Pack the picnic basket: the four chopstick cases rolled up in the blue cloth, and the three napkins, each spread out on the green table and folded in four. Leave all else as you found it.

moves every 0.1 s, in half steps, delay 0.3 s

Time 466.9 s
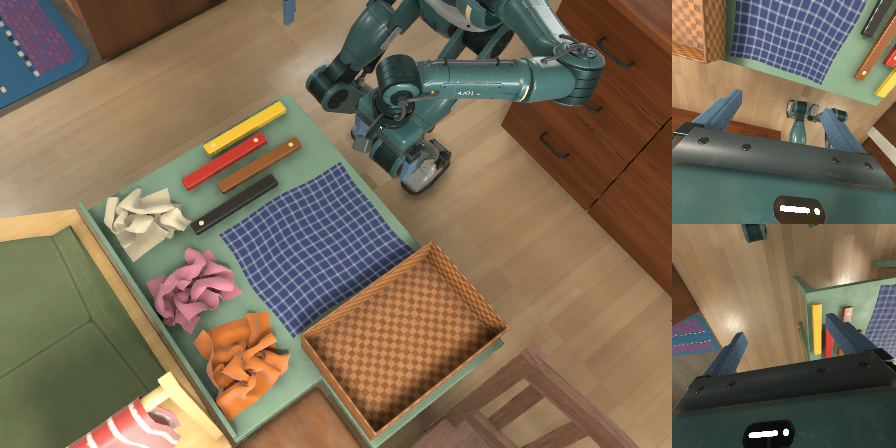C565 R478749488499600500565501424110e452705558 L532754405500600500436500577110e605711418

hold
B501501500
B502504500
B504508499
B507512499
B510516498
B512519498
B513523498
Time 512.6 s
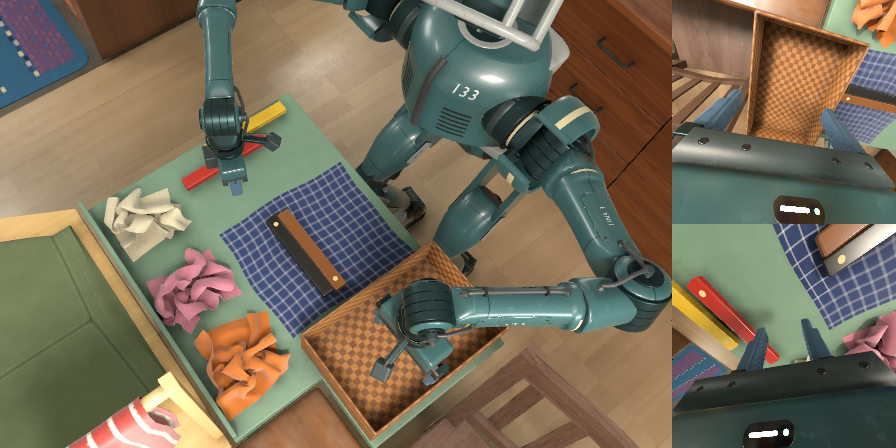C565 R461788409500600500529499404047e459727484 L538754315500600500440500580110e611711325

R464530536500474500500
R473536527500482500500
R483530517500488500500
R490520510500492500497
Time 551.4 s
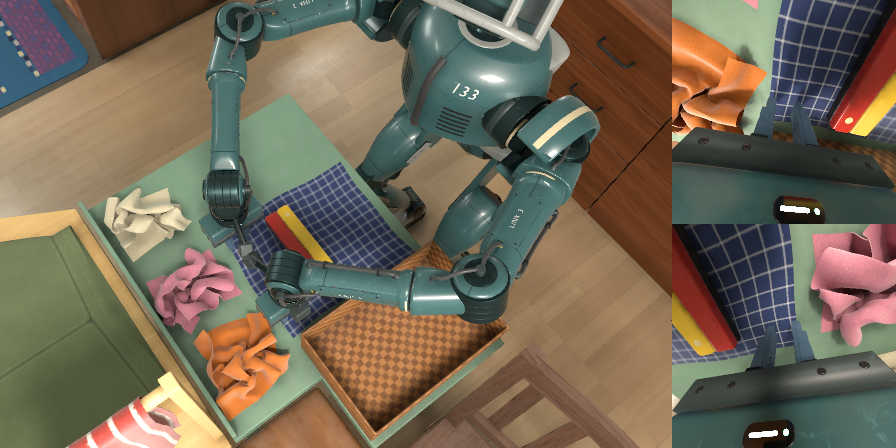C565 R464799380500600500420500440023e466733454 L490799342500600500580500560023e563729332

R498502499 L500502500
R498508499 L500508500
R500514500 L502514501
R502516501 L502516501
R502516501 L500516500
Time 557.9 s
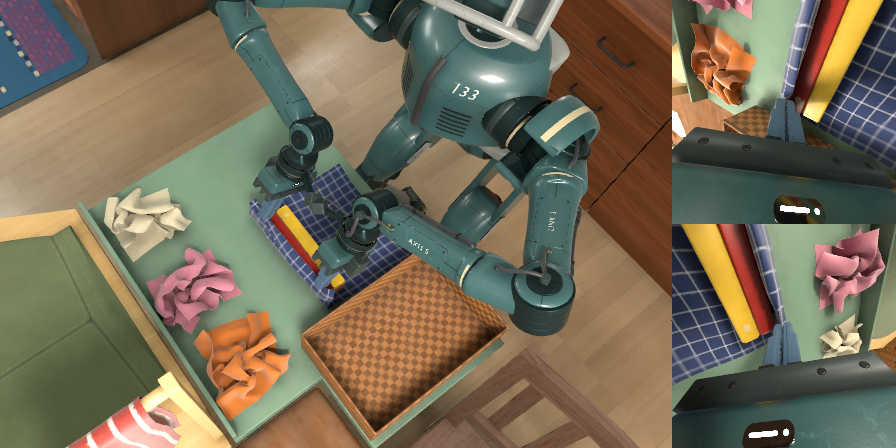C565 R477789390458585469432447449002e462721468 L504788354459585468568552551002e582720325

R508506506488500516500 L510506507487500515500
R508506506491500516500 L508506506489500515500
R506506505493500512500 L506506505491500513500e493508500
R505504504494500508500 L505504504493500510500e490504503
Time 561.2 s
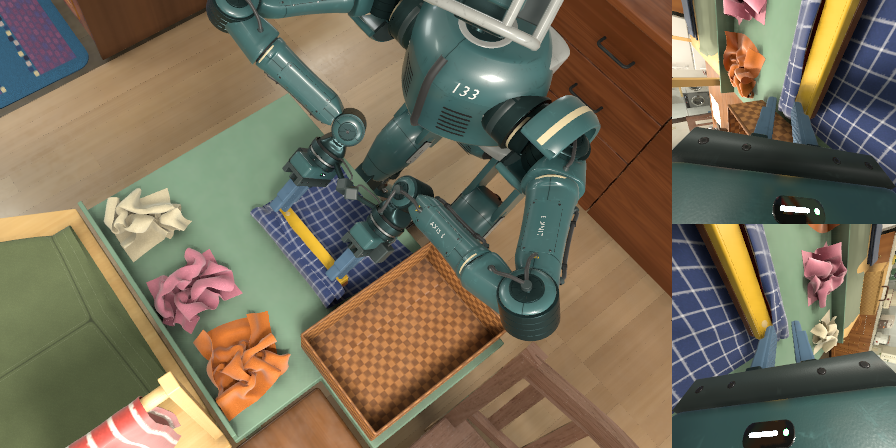C565 R483790394439564454449423461022e464724462 L510790358439564454552577539022e579725325

hold
R503498502501500498500 L503498502501500498500
R508494506502500497500 L508496506502500497500
R515490511505500494500 L515490511505500494500
R519486514508500489500 L519486514508500489500
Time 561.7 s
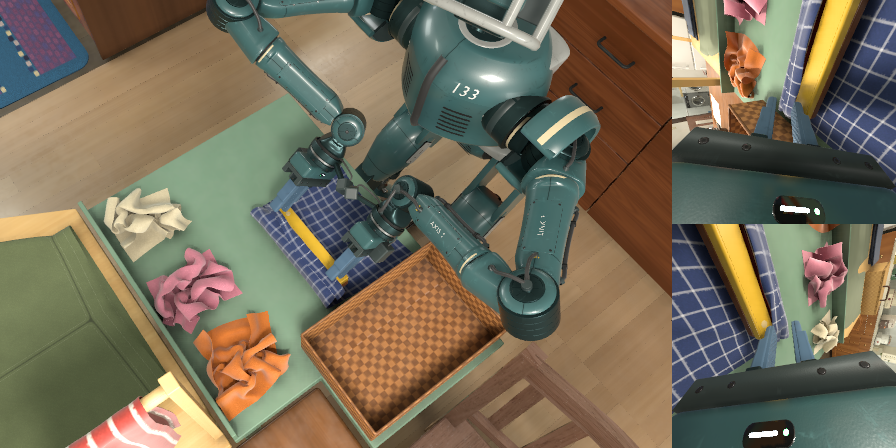C565 R483790394439564454449423461022e464724462 L510790358439565454552576539022e579725325

R524486518512500484500 L526488519511500485500
R527490520513500482500 L527490520513500482500
R527492520514500481500e501484513 L527494520515500479500
R524492518514500481500e501484513 L524494518515500479500e514478501
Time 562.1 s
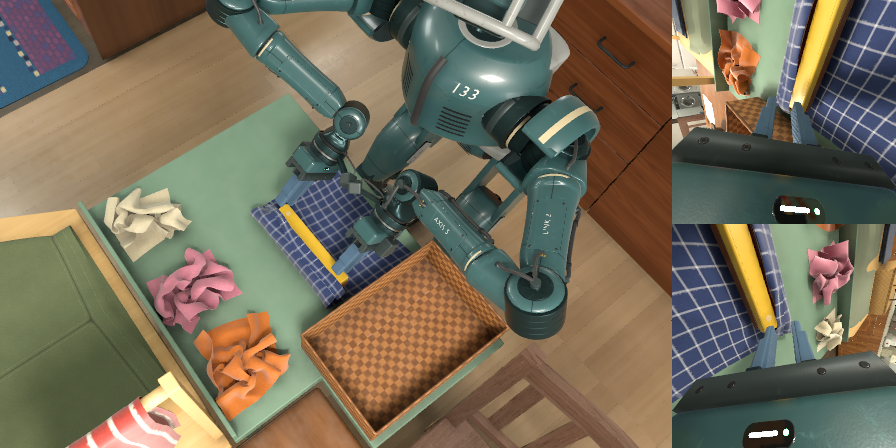C565 R487788397443570457444429457022e463722464 L514787361443570457556571542022e581723325

R524494515515500479500 L523496517514500481500e512482501
R521496515515500479500 L521496515514500481500e512486501
R521498515515500479500 L523498517515500479500
R523498517514500481500 L523498517515500479500
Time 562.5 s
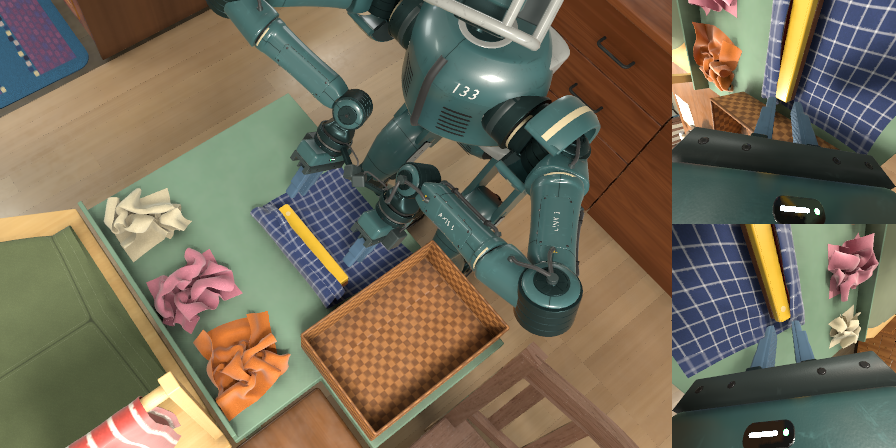C565 R492786401454582465435442450022e463719467 L520786365454582465566557549022e584719325

R526500519514500481500 L524500518514500481500
R527502520515500479500 L526502519514500481500
R529506521515500479500 L529506521515500479500
R531508522514500481500 L531508522515500479500
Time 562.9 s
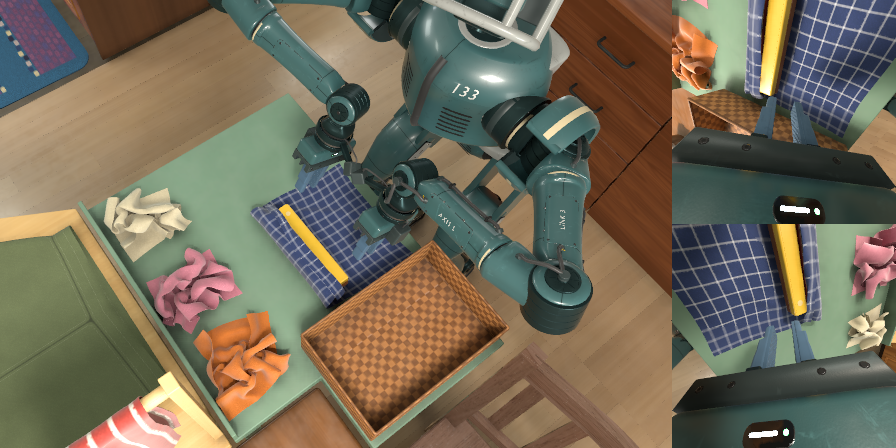C565 R497786405467591475428459445022e463718469 L524786369467591475573541555022e586716325

R532514524514500481500 L532512524514500481500
R531516522514502481500 L532516524513500482500
R527514520513502482500 L529516521512498484500
R524512518511500485500 L524512518511500485500
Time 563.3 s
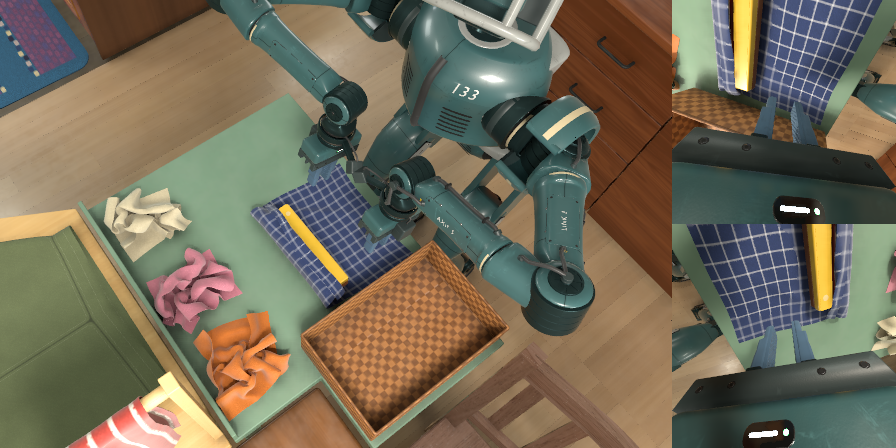C565 R504787410481597486423477441022e462720470 L531787374482597486578523558022e587717324

R518510513507500490500 L518508513507500490500
R511508508504500495500 L510506507505500494500
L505504504
hold
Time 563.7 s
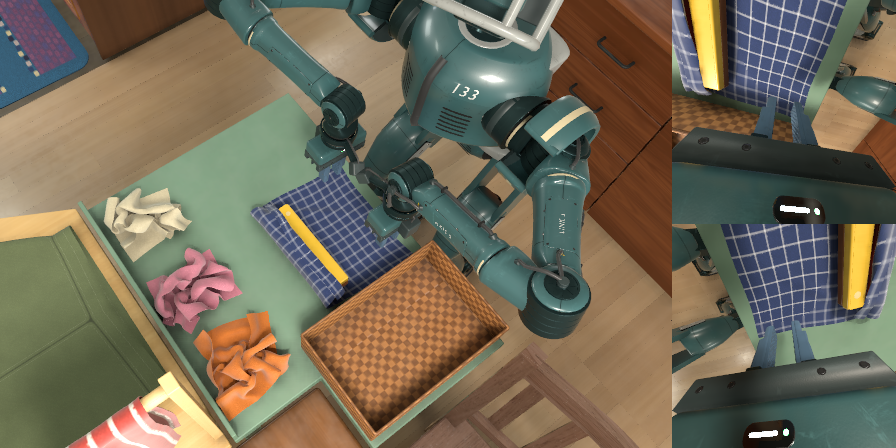C565 R509790414493600495421491440022e461723470 L537790378493600495580509560022e586719324

hold
hold
R495498496501500498500 L495498496e503490500
R489496492502500497500 L488494489501500498500
R477492483504500495500 L477490481504500495500
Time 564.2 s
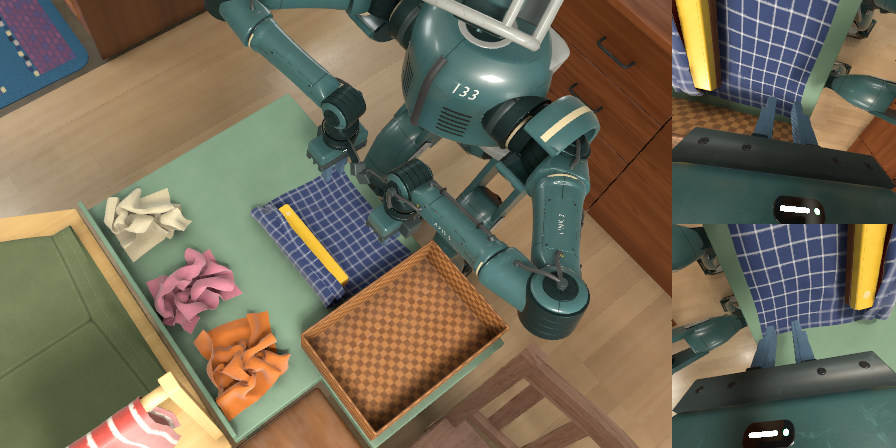C565 R510791415494600496420493440022e461724470 L538791379495600496580507560022e586720324

R467488474505500494500e499496504 L468488476505500494500
R458488466505500494500e501498498 L458486469505500494500
R453490463504500495500e501500496 L451488462504500495500
R451494459 L448494459
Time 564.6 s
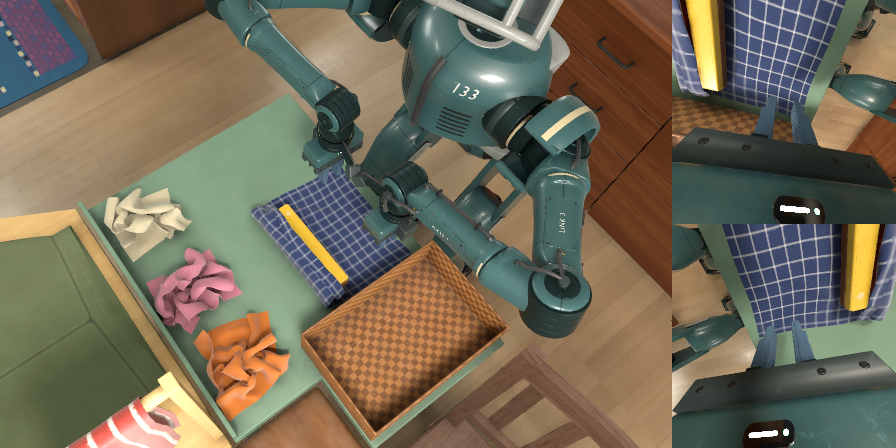C565 R508790413496600497420495440022e461724470 L535789376496600497580505560022e587719324

R449498458 L448498459
R446500458 L448500459
R446500458 L446500458
R448500459 L448500459
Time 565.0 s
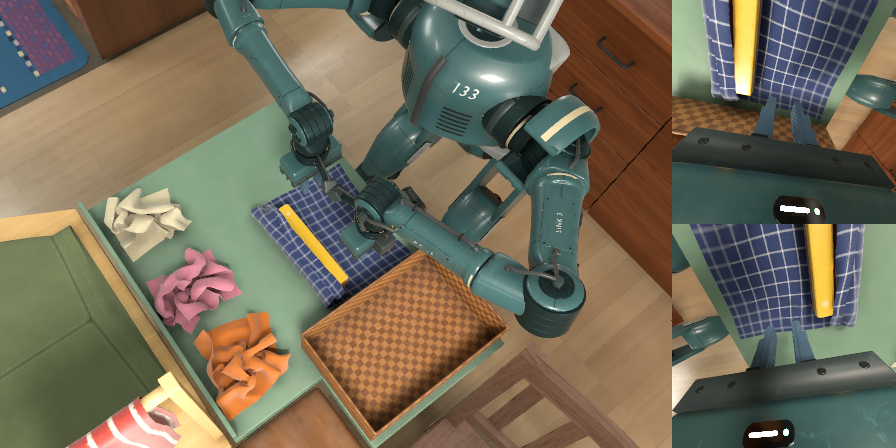C565 R498787405500600500420500440022e461724470 L525787369500600500580500560022e584719324

R448502459 L448502459e473502510
R447504461 L447504461
R450510463 L448508462
R461520472 L460520470
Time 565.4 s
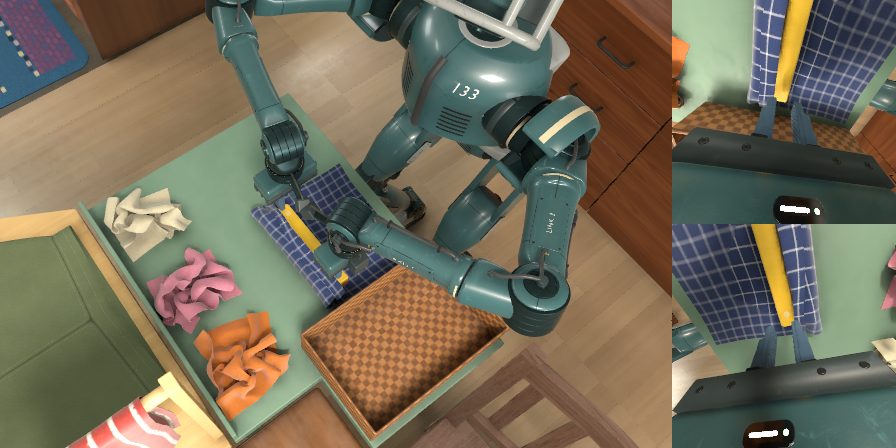C565 R487787395500600500420500440022e462726466 L514787360500600500580500560022e580721325

R473530480 L473530480
R485526489 L487528491
R497518498 L497520498
R500508500
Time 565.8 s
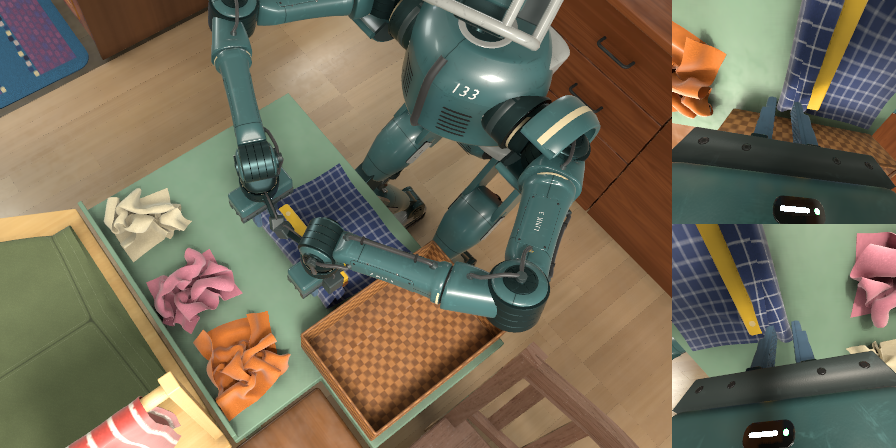C565 R477790388501600500420501440022e463729461 L504789352500600500580500560022e573723327

hold
L500500500
hold
hold
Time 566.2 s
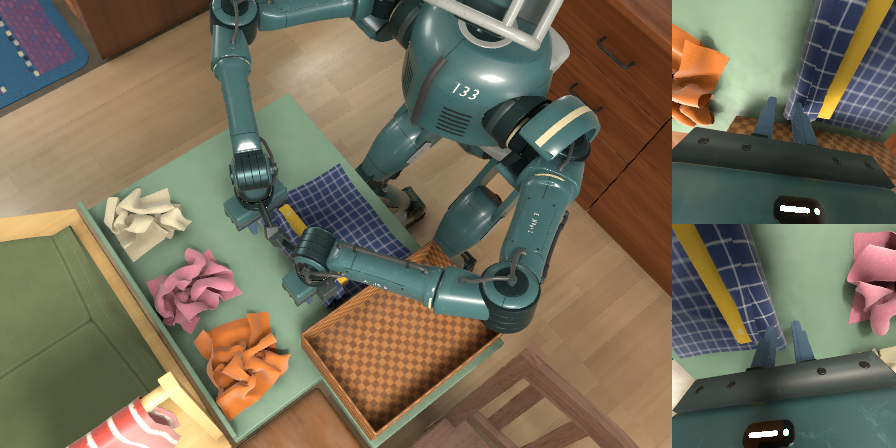C565 R475794386500600500420500440022e463731460 L502793350500600500580500560022e572726328

R502500501 L502500501
R505500504 L505500504
R506500505 L506500505
R508500506 L508500506
R510500507 L510500507
R510500507 L510500507
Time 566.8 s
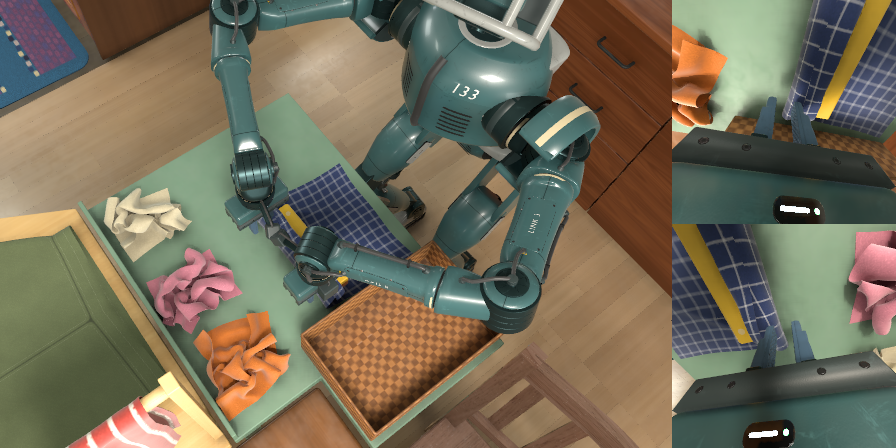C565 R475794387500600500420500440022e463731460 L502793351500600500580500560022e572726327

R508500506 L508498506
R508500506 L508500506
R508500506 L510500507
R508500506 L510500507e506492499
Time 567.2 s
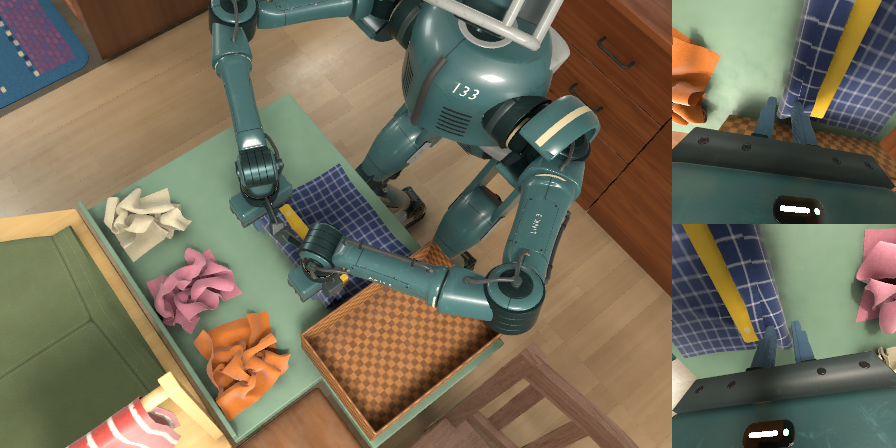C565 R477794388500600500420500440022e463731461 L504793352500600500580500560022e573726327

R510500507 L508500506
R510500507 L508500506
R508500506 L510500507
R510500507 L510500507
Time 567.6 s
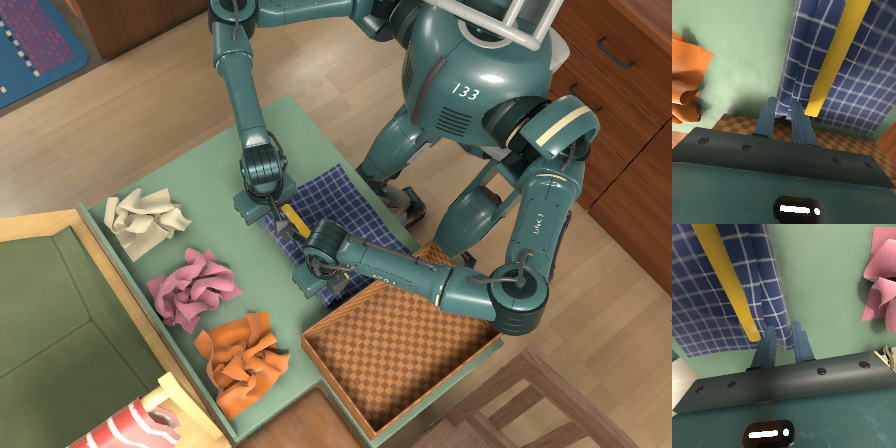C565 R479794389500600500420500440022e463731462 L506793354500600500580500560022e575725327

R510500507 L510500507
R508500506 L508500506
R508500506 L508500506
R510500507 L508500506
